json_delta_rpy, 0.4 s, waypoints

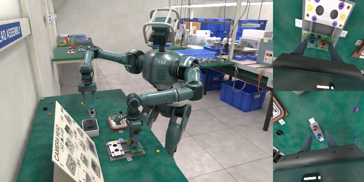R 456 -278 896, 0 0 -100, 70 -71 0, 45. L 562 178 847, 0 0 -100, -57 -82 -1, 71. Base. Camera 1231 717 1434, -74 -57 -36, -61 79 0

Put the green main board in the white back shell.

{"right": {"position": {"x": 0.1, "y": 0.2, "z": 0.1}}, "left": {"position": {"x": 1.3, "y": 0.9, "z": -12.8}, "rotation": {"roll": 0.1, "pitch": 0.4, "yaw": 0.2}}, "base": {"forward": -0.2, "left": 0.1, "turn_left": 0.0}}
